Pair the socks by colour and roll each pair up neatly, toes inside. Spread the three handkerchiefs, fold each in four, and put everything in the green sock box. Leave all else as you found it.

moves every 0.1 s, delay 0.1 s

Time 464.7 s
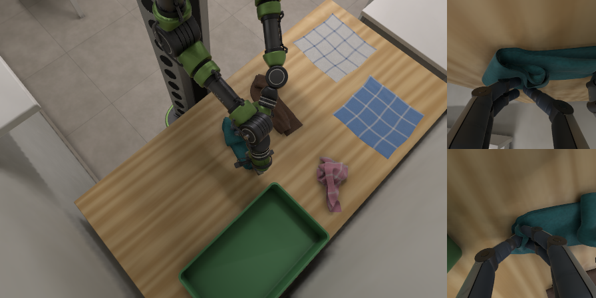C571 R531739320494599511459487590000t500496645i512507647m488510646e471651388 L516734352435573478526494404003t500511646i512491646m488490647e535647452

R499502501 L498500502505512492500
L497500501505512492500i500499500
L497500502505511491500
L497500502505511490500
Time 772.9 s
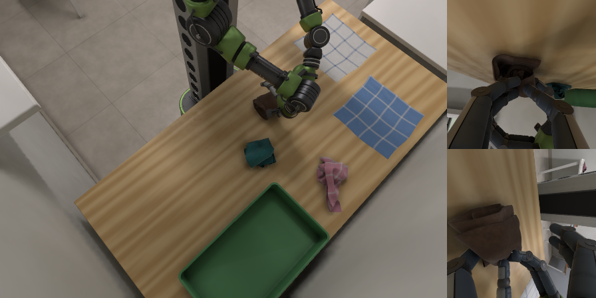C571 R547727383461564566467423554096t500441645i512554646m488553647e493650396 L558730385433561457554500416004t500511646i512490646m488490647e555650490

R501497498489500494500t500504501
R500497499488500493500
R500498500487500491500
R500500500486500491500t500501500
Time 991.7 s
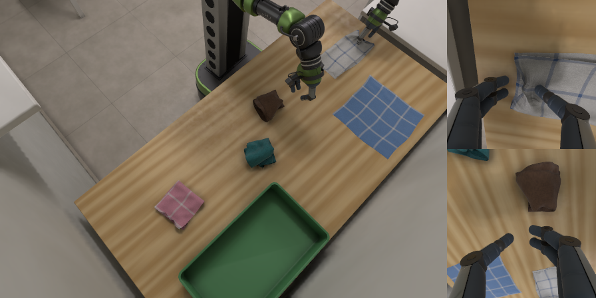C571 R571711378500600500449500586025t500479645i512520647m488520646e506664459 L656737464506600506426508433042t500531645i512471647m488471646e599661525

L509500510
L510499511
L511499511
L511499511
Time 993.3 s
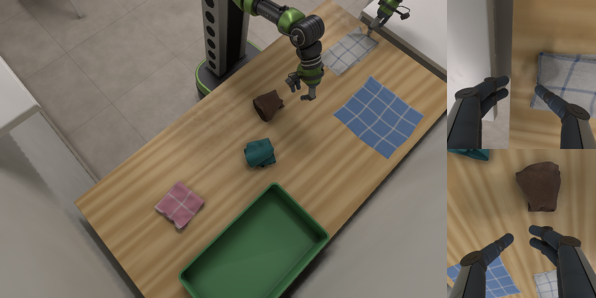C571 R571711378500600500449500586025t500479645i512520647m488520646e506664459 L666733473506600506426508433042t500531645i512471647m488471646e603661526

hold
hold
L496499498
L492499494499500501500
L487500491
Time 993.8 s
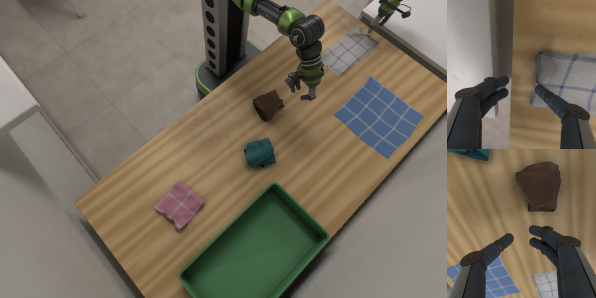C571 R571711378500600500449500586025t500479645i512520647m488520646e506664459 L666732473506600506426508433042t500531645i512471647m488471646e602661526

L484500488498500502500
L483501488498501502500
L485501488498501502500
L488502491498500502500
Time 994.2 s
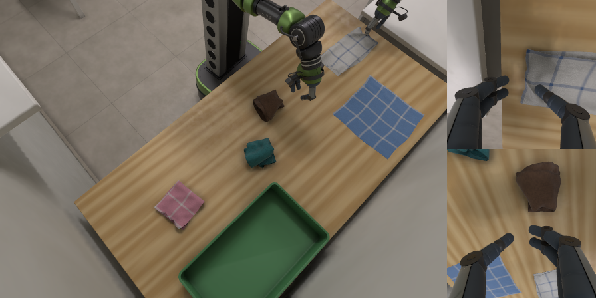C571 R571711378500600500449500586025t500479645i512520647m488520646e506664459 L661732470504600504426506433042t500531645i512471647m488471646e601661526

L491504493498500502500
L494508496498500502500
L496513498498500502500
L497514499498500502500
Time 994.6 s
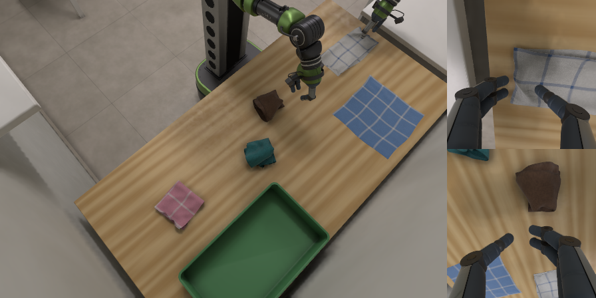C571 R571711378500600500449500586025t500479645i512520647m488520646e506664459 L658734467502600502426503433042t500531645i512471647m488471646e600661526

L498513500498500502500
L499508500
hold
hold
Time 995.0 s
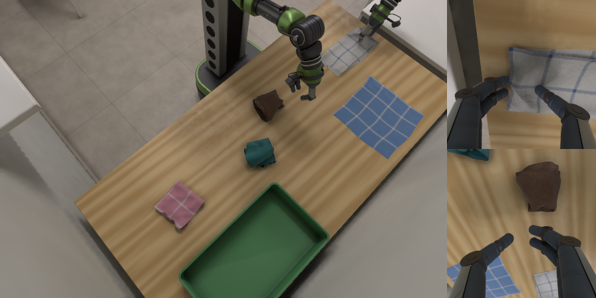C571 R571711378500600500449500586025t500479645i512520647m488520646e506664459 L657738466500600500426500433042t500531645i512471647m488471646e602661525

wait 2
L499501501
L499502501
L500504501
L500504500
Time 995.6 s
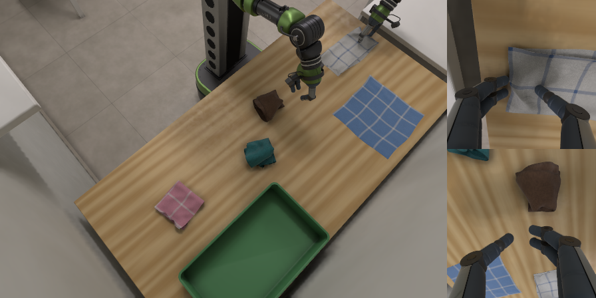C571 R571711378500600500449500586025t500479645i512520647m488520646e506664459 L657739466500600500426500433042t500531645i512471647m488471646e602661525

L500505500
Lt500499500
hold
Lt500500501
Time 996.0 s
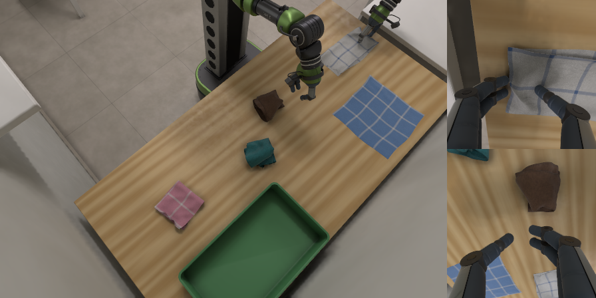C571 R570711379500600500449500586025t500479645i512520647m488520646e506664459 L657739466500600500426499433042t500530645i512471646m488471646e602660525

hold
Li500499501m500500501
Lt500500501
hold
L499504501t500495500i500505500m500505500
L498504501501499499500
L498503500t500495500i500505500m500505500
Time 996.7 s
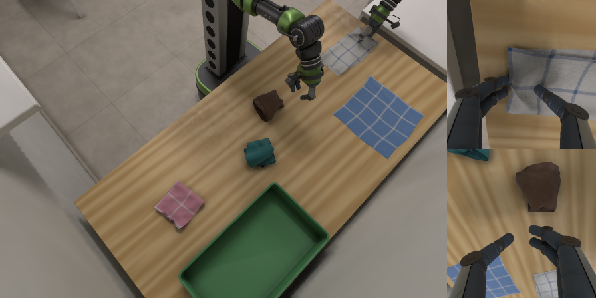C571 R570711378500600500449500586025t500479645i512520647m488520646e506664459 L657739466499600500426499433041t500529646i512472647m488471647e602660525

L497503500501499499500t500495500i500505500m500505500
L497503500i500505500m500505500
L496503499t500496500i500505500m500505500
L497503499501500499500t500496500i500505500m500505500
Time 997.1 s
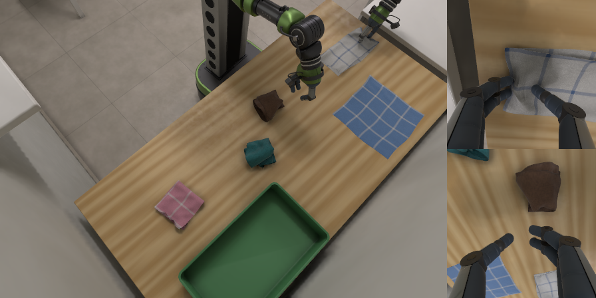C571 R571711378500600500450500586025t500479645i512520647m488520646e506664459 L657739465500600500426500433028t500524645i512479647m488478647e601661525

L497503499t500496500i500505500m500505500
L497503499t500496501i500505500m500505500
L496504499501500499500i500505500m500505500
Lt500496501i500505500m500505500
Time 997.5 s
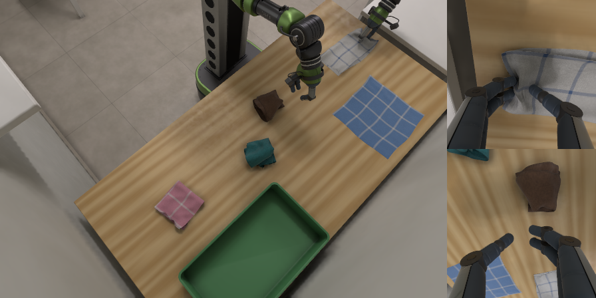C571 R571711378500600500449500586025t500479645i512520647m488520646e506664459 L656739464500600500426500433018t500519645i512484647m488484647e601661525

L497504500t500496500i500505500m500505500
L497503500501500499500t500496501i500506500m500505500
L496503499t500501501i500506500m500505500
L496504499502500498500i500506500m500506500
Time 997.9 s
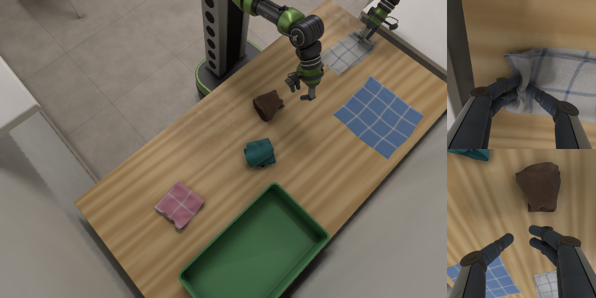C571 R571711378500600500449500586025t500479645i512520647m488520646e506664459 L655739464501600500426501433008t500515645i512490647m488489647e600661525

L496504499t500503500i500506499m500506499
L496504499502500498500i500507499m500506499
L496503499i500506500m500506500
L496503499i500505500m500505500
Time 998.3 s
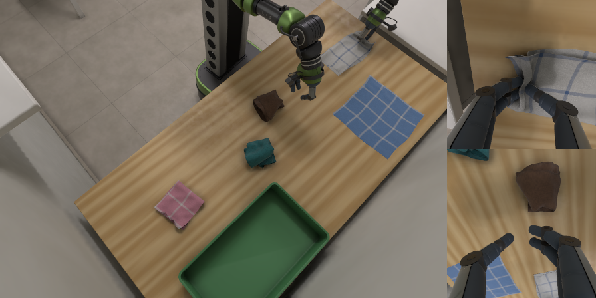C571 R571711379500600500449500586025t500479645i512520647m488520646e506664459 L655739463503600502426504433003t500515644i512495647m488495647e600661525

Lt500498500i500504498m500504498
L497504500501500500500t500487495i500511494m500510494
Lt500478490i500517490m500516490
Lt500477488i500519489m500517490
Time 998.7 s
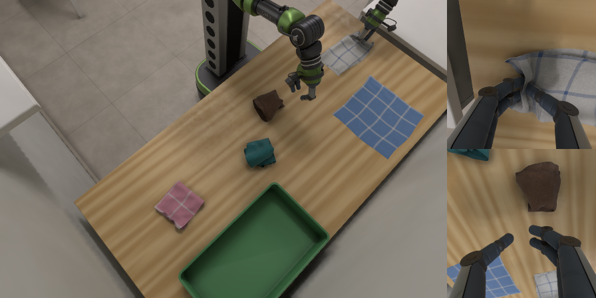C571 R571711379500600500449500586025t500479645i512520647m488520646e506664459 L654739463504600502426504433000t500514644i512498646m488498646e599661525

L499503502t500478489
hold
hold
L504503506i500518490
L509503511
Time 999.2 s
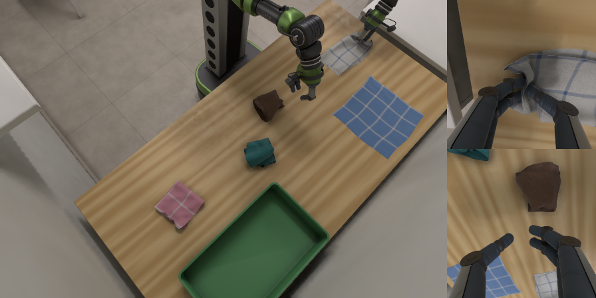C571 R571711378500600500450500586025t500479645i512520647m488520646e506664459 L654739463504600503426504433000t500513643i512498646m488499645e599661525

L515503518
L520502522
L523502525
L524502526
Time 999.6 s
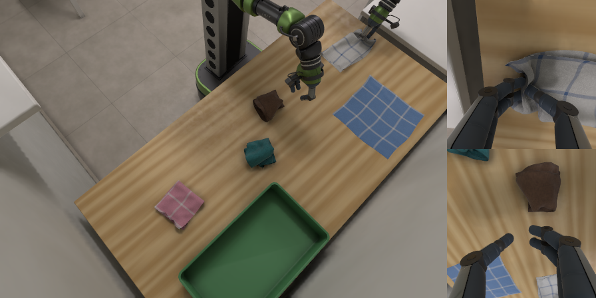C571 R570711378500600500449500586025t500479645i512520647m488520646e506664459 L659739468503600503426504433000t500513643i512498646m488499645e601661525

L524502526
L523501525
L522501523
L521501522501500499500
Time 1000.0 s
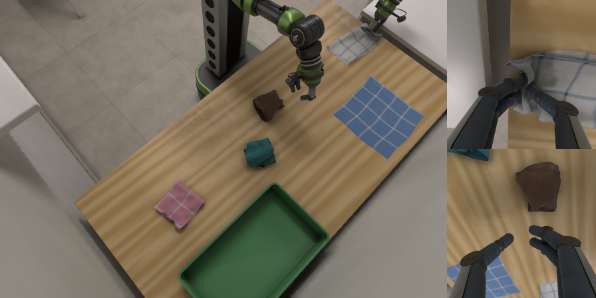C571 R571711378500600500449500586025t500479645i512520647m488520646e506664459 L668739477503600503426504433000t500513643i512498646m488499645e606660526

L519500520
L517499519
L517498517501499499500t500480490m500514492
L519499519
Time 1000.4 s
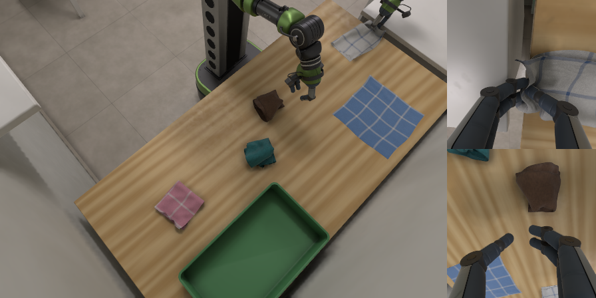C571 R570711378500600500450500586025t500479645i512520647m488520646e506664459 L673738481504600503426505433000t500513643i512502645m488503644e609659527

L518502519501499500500
L519503520
L519504520m500509494
L519505520
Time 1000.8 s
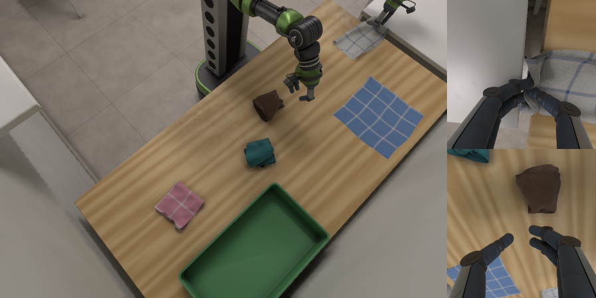C571 R570712378500600500450500586025t500479645i512520647m488520646e505664459 L676736484504600503426505433000t500517644i512508642m488508641e611658527

L518505519502499499500i500506496m500504497
L518502520i500503499m500501499
L519501520t500470488i500501500
L516502518t500466486
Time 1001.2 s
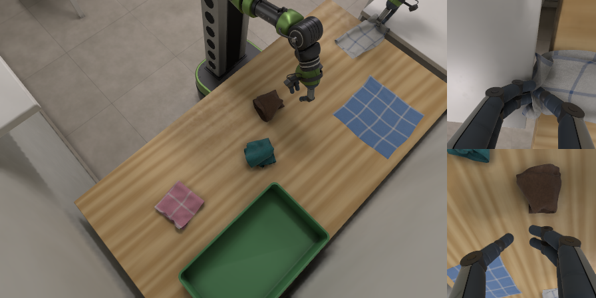C571 R570712378500600500450500586025t500479645i512520647m488520646e506664459 L679736487503600503426505433000t500528647i512514638m488513638e613658527

L516500517
L516499516t500460484
L515498516
L515497515t500456483
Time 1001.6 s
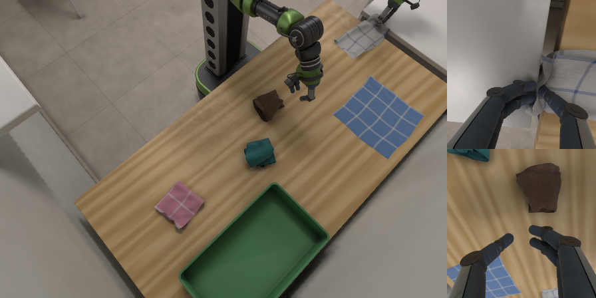C571 R570712378500600500450500586025t500479645i512520647m488520646e506664459 L680736488503600503426504433004t500535648i512515638m488513637e614657527

L514495515503499497500t500492497i500486509m500487509
L513494514t500481494i500492506m500491506
L509490510503500496500t500467490i500501500m500500501
L503488504504500496500t500454487i500509494m500509494
